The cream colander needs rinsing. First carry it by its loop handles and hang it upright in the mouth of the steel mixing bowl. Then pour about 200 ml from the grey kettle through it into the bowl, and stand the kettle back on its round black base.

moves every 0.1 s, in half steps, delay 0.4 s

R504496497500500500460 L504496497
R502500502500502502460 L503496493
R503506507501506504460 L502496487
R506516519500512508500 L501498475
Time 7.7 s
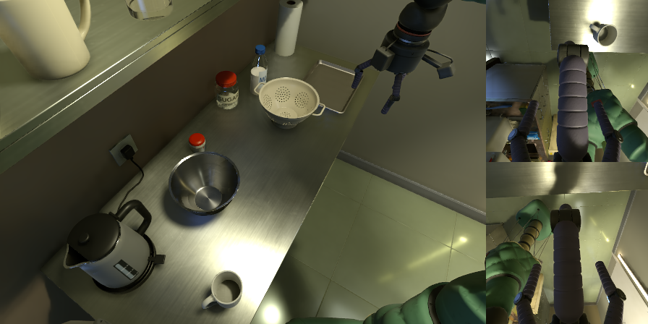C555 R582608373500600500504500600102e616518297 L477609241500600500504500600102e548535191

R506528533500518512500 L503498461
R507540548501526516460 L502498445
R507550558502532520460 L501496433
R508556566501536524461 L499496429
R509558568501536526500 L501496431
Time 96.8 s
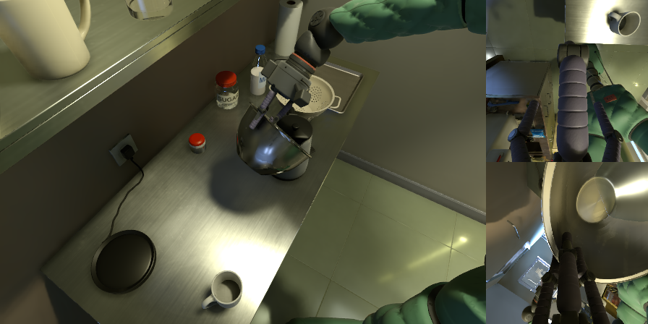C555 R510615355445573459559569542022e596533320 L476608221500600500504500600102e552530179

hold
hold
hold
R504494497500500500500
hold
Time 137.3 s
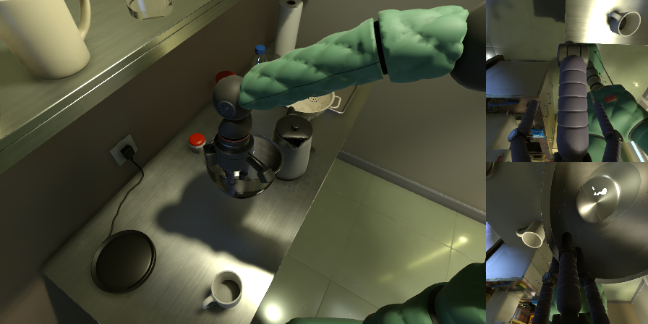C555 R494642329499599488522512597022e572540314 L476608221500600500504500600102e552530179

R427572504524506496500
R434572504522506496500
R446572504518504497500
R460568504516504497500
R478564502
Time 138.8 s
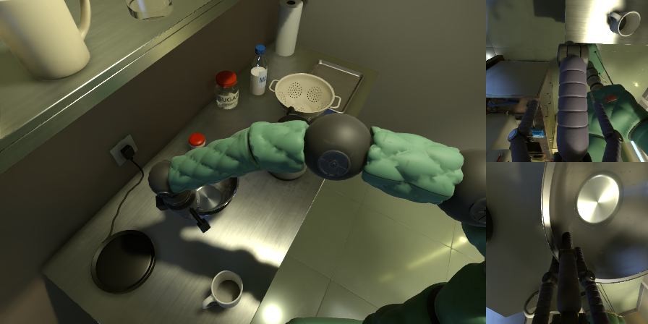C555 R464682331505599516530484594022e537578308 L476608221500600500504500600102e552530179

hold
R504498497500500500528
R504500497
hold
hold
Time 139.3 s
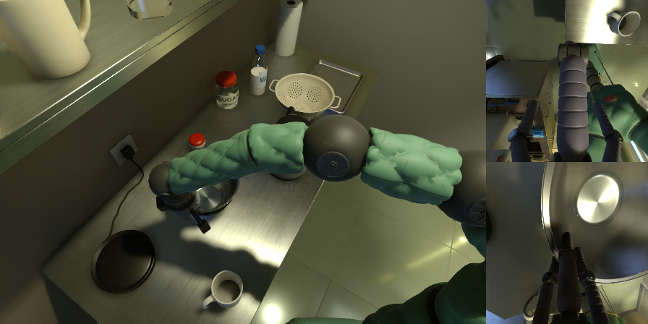C555 R464682331506598516529483594022e536578308 L476608221500600500504500600102e552530179

R504498501
R505494503
R505490503
R504484499
R501474496
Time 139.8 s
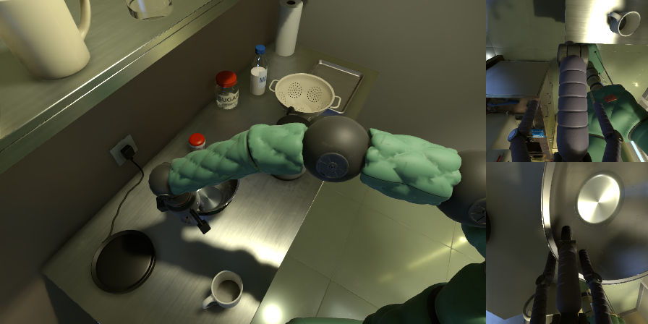C555 R464683331506599516529483594050e536579308 L476608221500600500504500600102e552530179

R500462492
R500448490
R500440490
R498442490
R500450490
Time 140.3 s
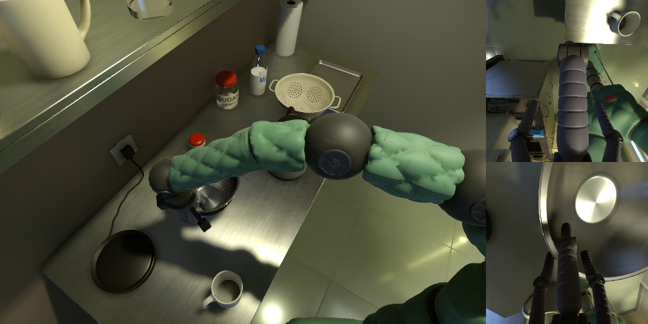C555 R464680331506599516529483594050e537577309 L476608221500600500504500600102e552530179

R500464492
R501474494
hold
hold
R504494497
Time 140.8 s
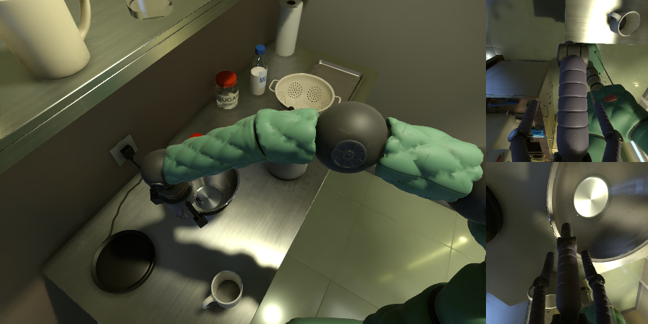C555 R464670329505599516529483594050e539571307 L476608221500600500504500600102e552530179

hold
hold
R511490504500500502474
R521484512501502504500
R540470527501504506500
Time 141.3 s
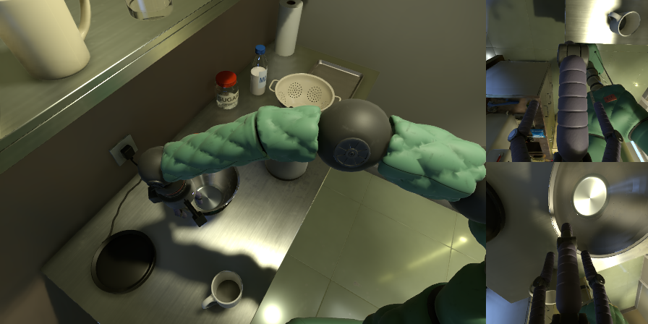C555 R463667329506599516530483594050e539570307 L476608221500600500504500600102e552530179

R558458540500506508500
R578442555498508511500
R589436562498510513500
R597432569498512513500
R597430569498512513500
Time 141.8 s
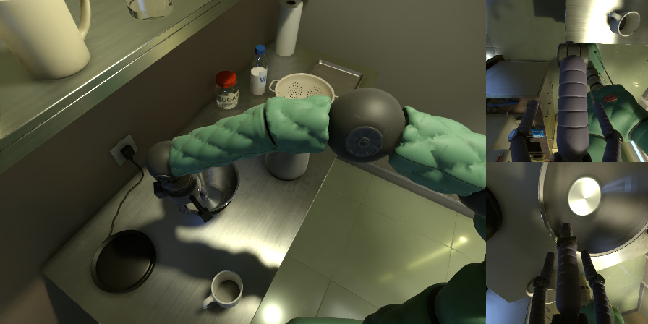C555 R467665332503599517531483594050e542566309 L476608221500600500504500600102e552530179

R597430569498512513500
R595430570498510513500
R597430569498510513500
R597430569498510513500
R597430569499512515500
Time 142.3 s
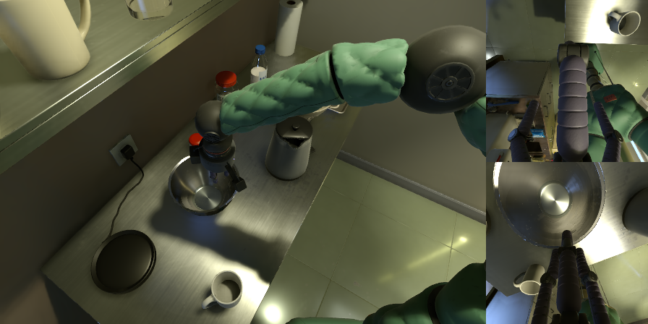C555 R487651347495599515540488591024e562550315 L476608221500600500504500600102e552530179

R597430571498512513500
R597432571498512513500
R597434571498510513500
R599442573499510515500
R602448574499512515500
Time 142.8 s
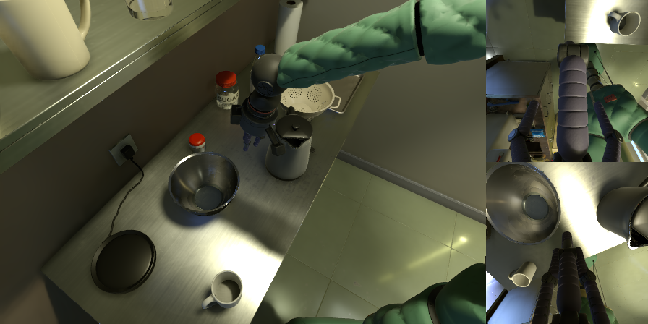C555 R505638361486598515547493588024e583537317 L476608221500600500504500600102e552530179

R604464576499512515500
R606480576499512515500
R606498578499512515500
R606514578499512515500
R604528578498512513500
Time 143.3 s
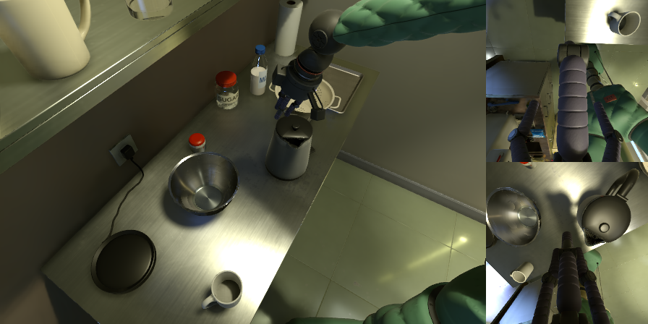C555 R529625379476596515556501583024e600529314 L476608221500600500504500600102e552531179

R604538578498510513500
R604544576501510514500
R604546574501510514500
R604546574501512514500
R602546574498512513500
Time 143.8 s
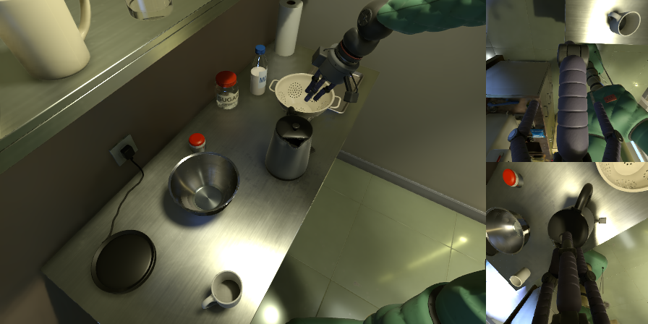C555 R549626395467593516562508578024e606529316 L476608221500600500504500600102e552531179

R602548574498512513500
R602550574501512514500
R602550574501512514500
R602548574501510514500
R597548573501510514500
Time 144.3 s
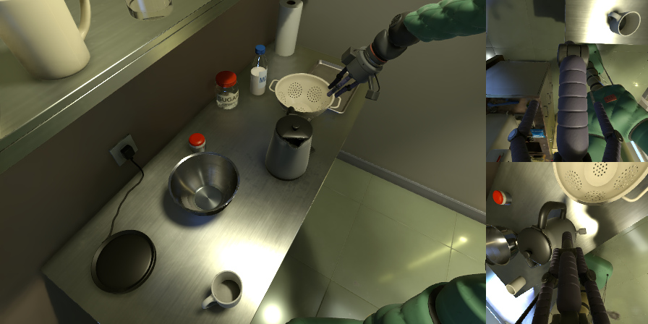C555 R574638413458589518567517572024e609537326 L476608221500600500504500600102e552531179

R591550570500510512500
R571558562500510510500
R547564552500508508500
R515566538
R495562525501504504500
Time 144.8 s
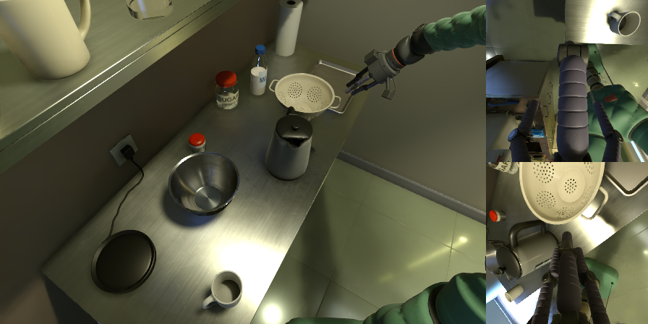C555 R595649430450584521570525567024e617552341 L476608221500600500504500600102e552531179

R485550515
R485534507
R491516504502500500500
hold
hold
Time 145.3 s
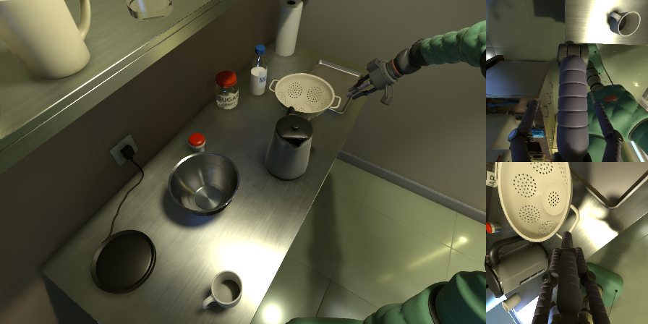C555 R602664440447582522572529563024e623568351 L476608221500600500504500600102e552531179

hold
hold
hold
hold
hold
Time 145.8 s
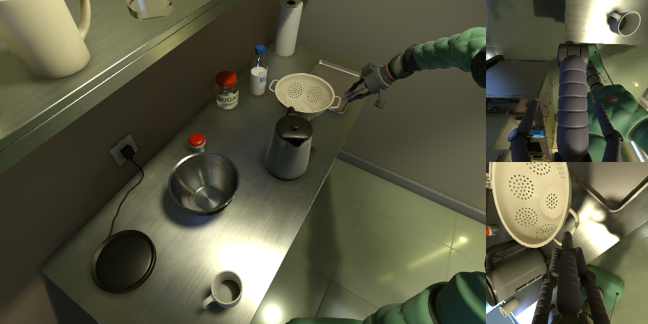C555 R600667442447582523572529563024e622572353 L476608221500600500504500600102e552531179

hold
R498500498
R494506499
R488516502
R485522507
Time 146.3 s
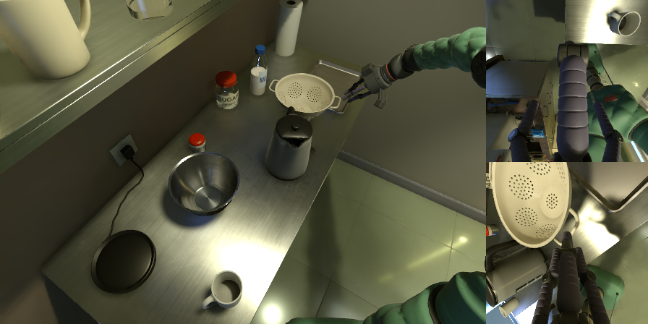C555 R600667441447582523572529563024e622572353 L476608221500600500504500600102e552531179

R481526508
R481528508500498500500
R481530506
R481528508
R481526506
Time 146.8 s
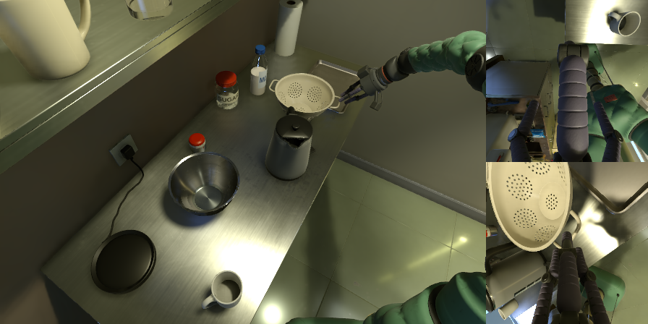C555 R598670442447582523572529563024e621574354 L476608221500600500504500600102e552531179

R485524505
R489516504
R492510501
R494506499
hold
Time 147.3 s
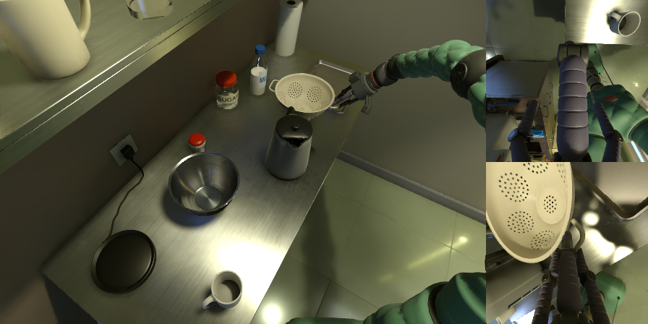C555 R593678445447582522571529564024e619581357 L476608221500600500504500600102e552531179

hold
hold
R497502496500500500476
R496504499
R494506499
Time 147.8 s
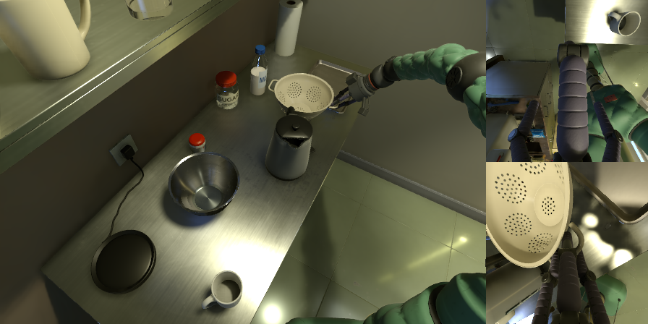C555 R592680445447582523571529564024e619583357 L476608221500600500504500600102e552531179

R494504499
hold
hold
R500490498
R500480498
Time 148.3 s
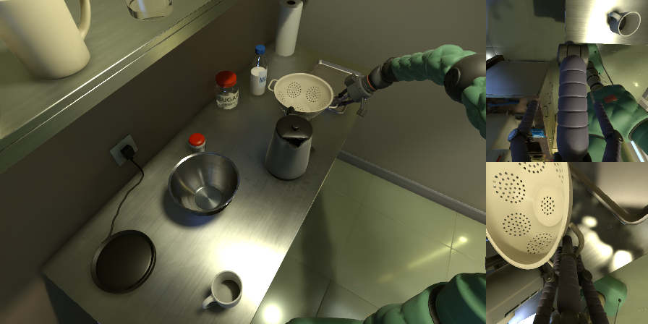C555 R591681446447582523571529564012e618584358 L476608221500600500504500600102e552531179

R500458498
R502436498
R506414497
R506402497
R500392500
